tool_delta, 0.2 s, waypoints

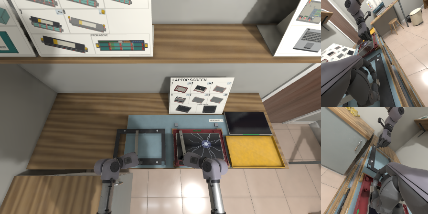R 159 851 27, -5 99 9, -97 -7 22, 0, tips 13 35 108, 22 56 110, 5 45 63, -12 43 56, -28 41 51. L -157 850 26, 5 99 9, -97 7 -22, 2, tips 15 -34 109, 22 -56 110, 5 -45 63, -12 -43 55, -28 -40 51. Base. Head 0 64. Camera 917, 0 90 43, 100 0 0

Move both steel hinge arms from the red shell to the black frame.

R500499500500500500499t508525484i498476479m500500500r500500500l500500500 L500499500500500500498t506474483i498525479m500500500r500500501l500501501 B501554501
